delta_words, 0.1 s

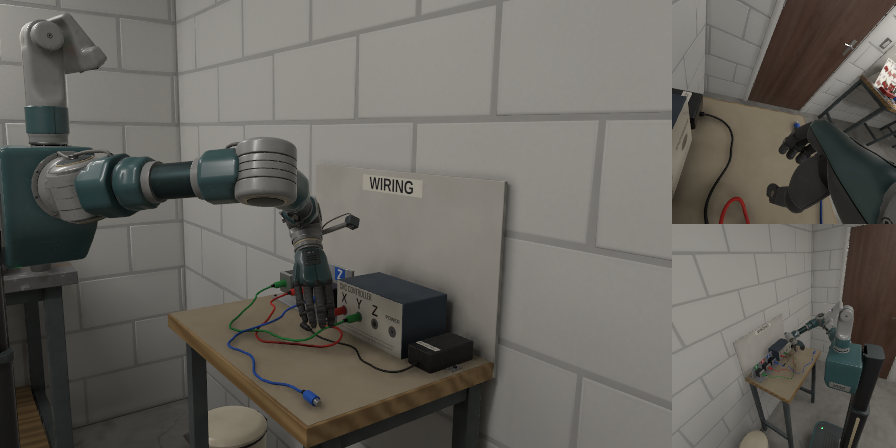R -16 363 1056, 13 99 0, 11 -2 -99, 44, tips 15 18 124, 21 76 125, 4 76 125, -12 77 121, -27 78 109. Base. Camera 459, 0 16 99, 100 -1 0

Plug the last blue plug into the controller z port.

R left 6 down 6 near 39 tipnear 1 cw 14 open 1t500500500i500500500m500500500r500500500l500500500 B500500500
